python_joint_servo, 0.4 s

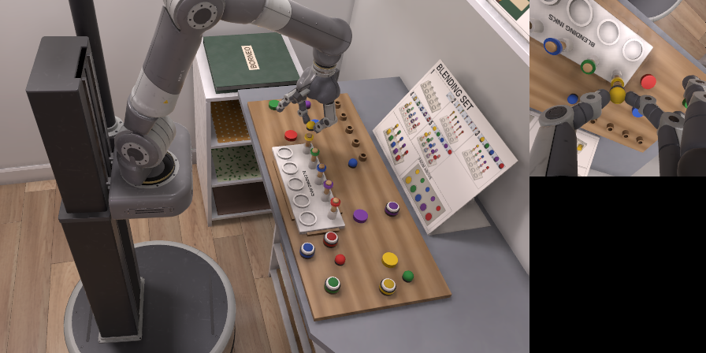R joints 21 14 41 111 -27 69 -122, 504 132 150, -2 3 -100, -59 81 4, 20, tips 0 -23 176, 30 99 175, 0 20 178, -30 100 175. Torso joints 694. Base. Camera 179 -943 1098, 13 67 -73, 99 -12 7
arm.servo_j([0.358, 0.243, 0.707, 1.939, -0.476, 1.209, -2.123])
arm.gripper.move(0.020)
arm.move_thumb(0.000, -0.023, 0.176)
arm.move_index(0.030, 0.099, 0.175)
arm.move_middle(0.000, 0.020, 0.178)
arm.move_ring(-0.030, 0.100, 0.175)
torso.move(0.694)
base.move(0.000, 0.000, 0.000)

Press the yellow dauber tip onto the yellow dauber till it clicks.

arm.servo_j([0.342, 0.279, 0.697, 1.970, -0.484, 1.140, -2.074])
arm.gripper.move(0.005)
arm.move_thumb(0.000, -0.014, 0.172)
arm.move_middle(0.000, 0.006, 0.173)
